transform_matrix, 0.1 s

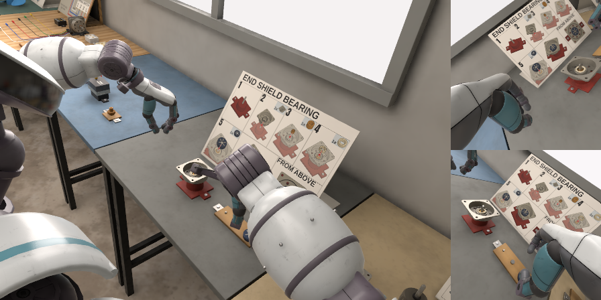R 613 -136 865, 1 0 -100, 97 26 1, 26, tips 24 26 134, 25 90 135, 8 54 93. L 682 277 890, 0 0 -100, -90 43 0, 9, tips 22 -44 153, 30 -73 154, 6 -73 154. Base. Camera 83 -482 1488, 64 52 -57, 67 -73 9
right matrix: -0.259 0.966 0.011 0.613 0.966 0.259 0.000 -0.136 -0.003 0.011 -1.000 0.865; gripper: 0.026; thumb: 0.024 0.026 0.134; index: 0.025 0.090 0.135; middle: 0.008 0.054 0.093
left matrix: -0.429 -0.903 0.002 0.682 -0.903 0.429 0.005 0.277 -0.005 0.000 -1.000 0.890; gripper: 0.009; thumb: 0.022 -0.044 0.153; index: 0.030 -0.073 0.154; middle: 0.006 -0.073 0.154
base: 0.000 0.000 0.000

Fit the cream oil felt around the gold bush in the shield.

right matrix: -0.259 0.966 0.008 0.610 0.966 0.259 -0.001 -0.160 -0.003 0.007 -1.000 0.844; thumb: 0.024 0.025 0.133; middle: 0.008 0.054 0.092
left matrix: -0.428 -0.904 0.001 0.683 -0.904 0.428 0.006 0.277 -0.006 0.002 -1.000 0.890; thumb: 0.022 -0.044 0.152; middle: 0.006 -0.073 0.155
